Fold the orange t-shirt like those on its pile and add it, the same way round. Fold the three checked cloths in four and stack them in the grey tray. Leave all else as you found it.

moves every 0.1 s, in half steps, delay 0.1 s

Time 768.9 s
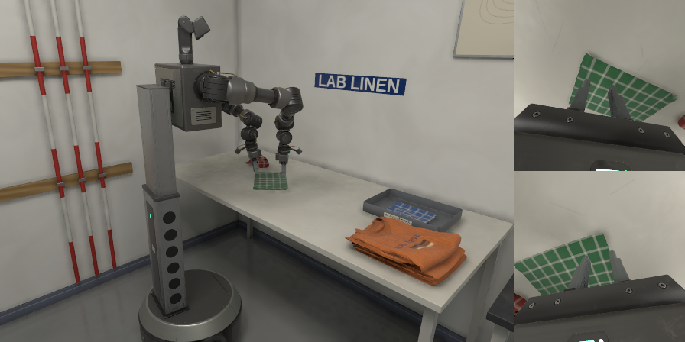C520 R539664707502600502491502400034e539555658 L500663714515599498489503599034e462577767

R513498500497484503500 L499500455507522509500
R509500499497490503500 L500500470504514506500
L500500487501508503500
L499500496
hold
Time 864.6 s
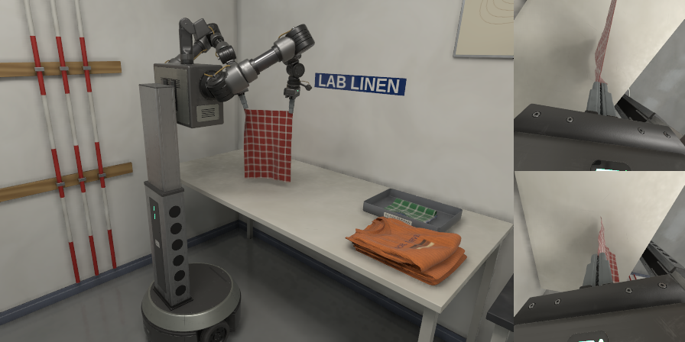C520 R544577706495600508464505407002e544490641 L485576729532594487463500407001e436480785

hold
hold
L494502504
R503498499
hold
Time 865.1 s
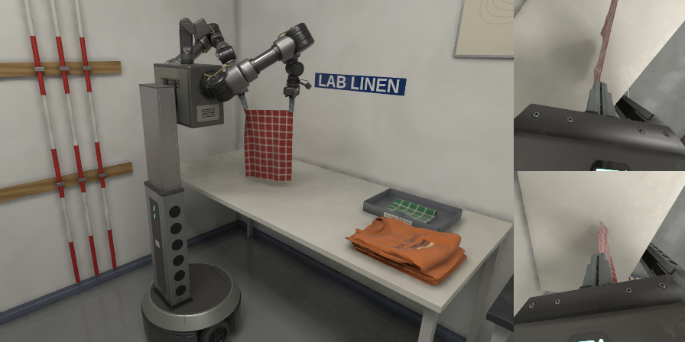C520 R545576706496600507464505407002e544489641 L486576728533594487464500407001e437480784

hold
hold
hold
hold
hold
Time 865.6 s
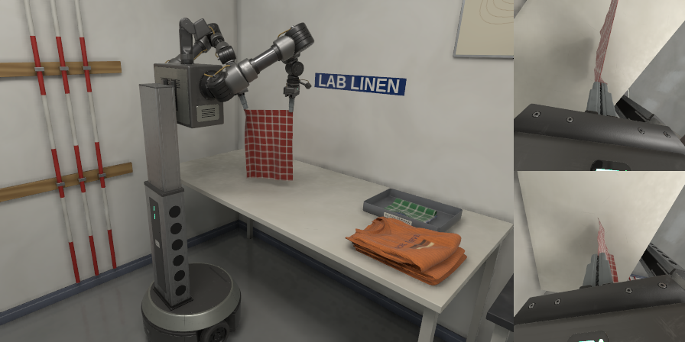C520 R544576705496600507465505407002e544489640 L486576728533594487464500407001e437480784

hold
hold
hold
hold
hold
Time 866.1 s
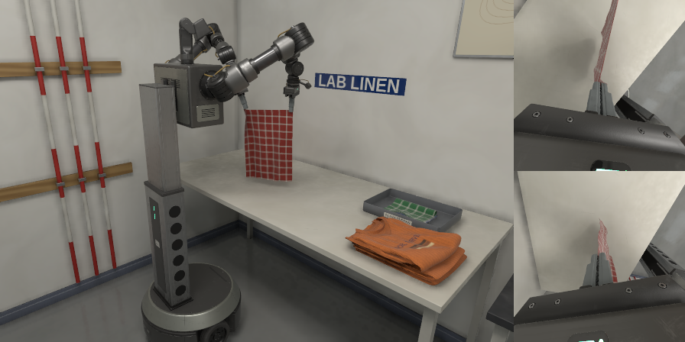C520 R544576705497600507465505407002e544489640 L486576728533594487464500407001e437480784

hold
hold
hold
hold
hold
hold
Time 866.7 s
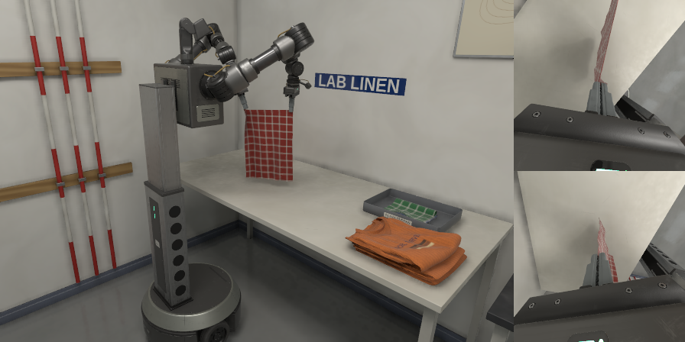C520 R544576705497600507465505407002e544489640 L486576728533594487464500407001e437480784

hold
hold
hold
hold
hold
